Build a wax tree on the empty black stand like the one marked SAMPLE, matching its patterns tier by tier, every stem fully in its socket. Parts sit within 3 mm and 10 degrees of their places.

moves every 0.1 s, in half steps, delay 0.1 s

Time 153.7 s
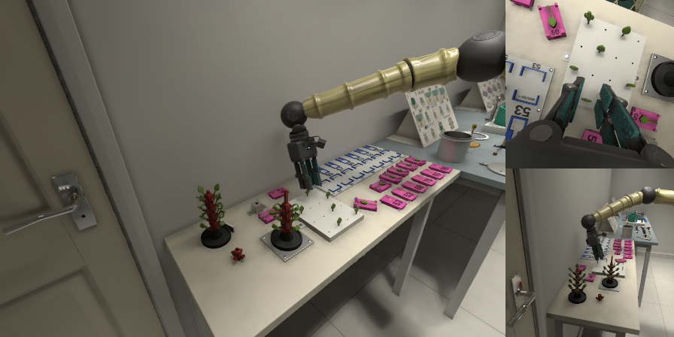C527 R542606426519594472418500443030e642517413

R499524498
R499524498
R499520498
R499514498
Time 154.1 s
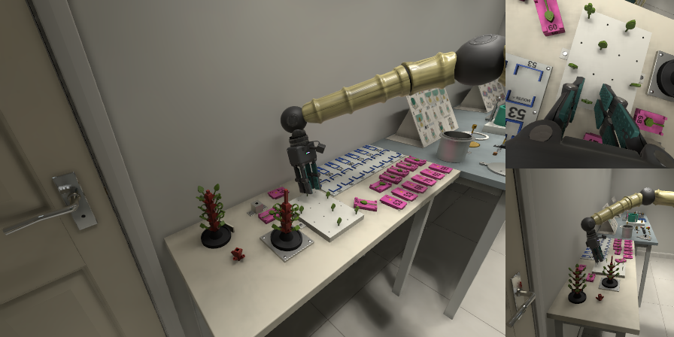C527 R542611426519594472418500443030e641519413

hold
R500502500500500500470
hold
hold
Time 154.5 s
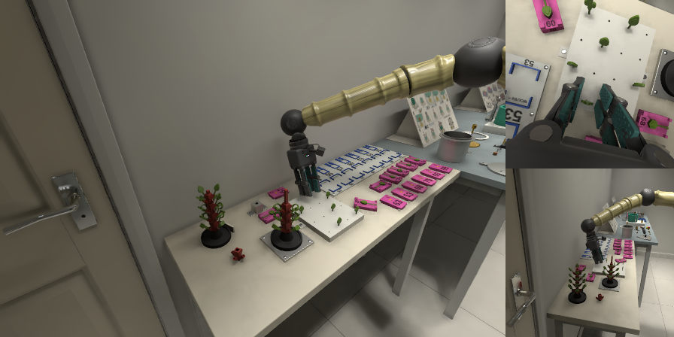C527 R542613426520594472418500443020e640520413

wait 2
R499498498
R499494498
R499482498
R499470498e511488502
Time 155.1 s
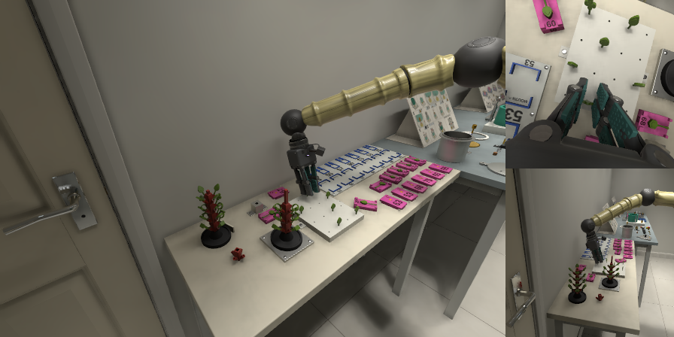C527 R542612426520594472418500443019e640519413

R500458497e508488504
R499450498500502500500
R490446497503514500500
R480446490505532504500
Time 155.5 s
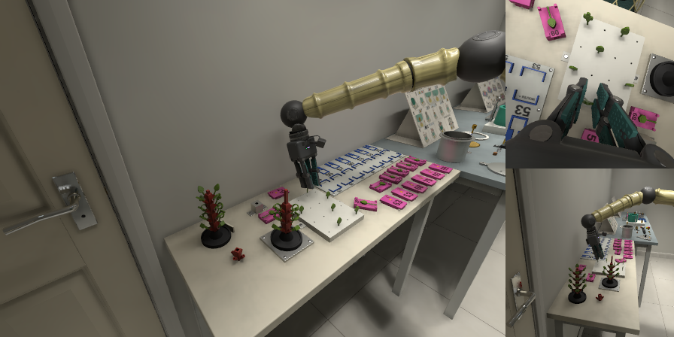C527 R541602425519594472417500444019e642514413

R471452484511556505500
R464456484516578506500e525456504
R461462484520586503500e519450499
R460466482521588502500e504444492
